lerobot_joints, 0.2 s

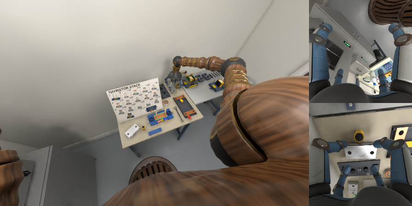R joints 54 82 -112 71 88 -67 -111, 746 -499 65, 0 -1 -100, -63 77 0, 106, tips 0 -63 179, 63 0 179, 0 63 179, -62 0 179. L joints 7 110 59 143 -126 -91 -66, 128 525 514, 0 0 -100, 0 -100 0, 195, tips 0 110 179, 110 0 179, 0 -110 179, -110 0 179. Torso joints 476. Base. Head -22 55. Camera 104 -28 849, 53 -22 -82, -38 -93 0
{"right_j1.pos": 54.2, "right_j2.pos": 81.6, "right_j3.pos": -111.6, "right_j4.pos": 70.7, "right_j5.pos": 88.4, "right_j6.pos": -67.0, "right_j7.pos": -110.9, "right_grip.pos": 54, "right_thumb_x.pos": 0.0, "right_thumb_y.pos": -63.2, "right_thumb_z.pos": 178.7, "right_index_x.pos": 62.8, "right_index_y.pos": -0.3, "right_index_z.pos": 179.2, "right_middle_x.pos": -0.2, "right_middle_y.pos": 62.7, "right_middle_z.pos": 179.0, "right_ring_x.pos": -62.3, "right_ring_y.pos": -0.1, "right_ring_z.pos": 179.1, "left_j1.pos": 7.1, "left_j2.pos": 110.4, "left_j3.pos": 59.4, "left_j4.pos": 142.9, "left_j5.pos": -126.2, "left_j6.pos": -90.7, "left_j7.pos": -65.9, "left_grip.pos": 100, "left_thumb_x.pos": 0.0, "left_thumb_y.pos": 109.8, "left_thumb_z.pos": 178.8, "left_index_x.pos": 109.8, "left_index_y.pos": 0.0, "left_index_z.pos": 178.8, "left_middle_x.pos": 0.0, "left_middle_y.pos": -109.8, "left_middle_z.pos": 178.8, "left_ring_x.pos": -109.8, "left_ring_y.pos": 0.0, "left_ring_z.pos": 178.8, "t1.pos": 475.7, "forward.pos": 0.0, "left.pos": 0.0, "turn_left.pos": 0.0, "pan.pos": -22.0, "tilt.pos": 54.9}

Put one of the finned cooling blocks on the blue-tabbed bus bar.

{"right_j1.pos": 53.8, "right_j2.pos": 79.3, "right_j3.pos": -111.7, "right_j4.pos": 68.4, "right_j5.pos": 87.5, "right_j6.pos": -65.8, "right_j7.pos": -112.1, "right_grip.pos": 55, "right_thumb_x.pos": 0.0, "right_thumb_y.pos": -63.9, "right_thumb_z.pos": 178.5, "right_index_x.pos": 63.2, "right_index_y.pos": -0.3, "right_index_z.pos": 179.2, "right_middle_x.pos": -0.2, "right_middle_y.pos": 62.6, "right_middle_z.pos": 179.0, "right_ring_x.pos": -62.7, "right_ring_y.pos": -0.1, "right_ring_z.pos": 179.1, "left_j1.pos": 7.0, "left_j2.pos": 110.4, "left_j3.pos": 59.4, "left_j4.pos": 142.9, "left_j5.pos": -126.2, "left_j6.pos": -90.7, "left_j7.pos": -65.8, "left_grip.pos": 100, "left_thumb_x.pos": 0.0, "left_thumb_y.pos": 109.8, "left_thumb_z.pos": 178.8, "left_index_x.pos": 109.9, "left_index_y.pos": 0.0, "left_index_z.pos": 178.8, "left_middle_x.pos": 0.0, "left_middle_y.pos": -109.9, "left_middle_z.pos": 178.8, "left_ring_x.pos": -109.9, "left_ring_y.pos": 0.0, "left_ring_z.pos": 178.8, "t1.pos": 475.7, "forward.pos": 0.0, "left.pos": 0.1, "turn_left.pos": 0.0, "pan.pos": -22.0, "tilt.pos": 54.9}
